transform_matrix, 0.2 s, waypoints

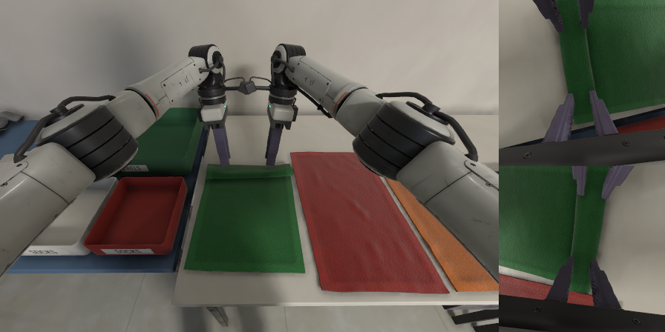R 580 -61 878, -22 10 -97, 97 0 -23, 29. L 580 72 876, -22 -11 -97, -97 -1 23, 29. Base. Head 0 46. Camera 151 0 1285, 70 0 -72, 0 -100 0
right matrix: 0.022 0.974 -0.225 0.580 0.995 0.001 0.104 -0.061 0.102 -0.226 -0.969 0.878; gripper: 0.029
left matrix: 0.035 -0.974 -0.225 0.580 -0.994 -0.011 -0.106 0.072 0.101 0.227 -0.969 0.876; gripper: 0.029
base: 0.000 0.000 0.000
head: 0.001 0.799

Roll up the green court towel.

right matrix: 0.023 0.975 -0.221 0.580 0.995 0.000 0.102 -0.060 0.099 -0.223 -0.970 0.877
left matrix: 0.034 -0.975 -0.221 0.580 -0.995 -0.012 -0.102 0.072 0.097 0.223 -0.970 0.876
head: 0.001 0.798
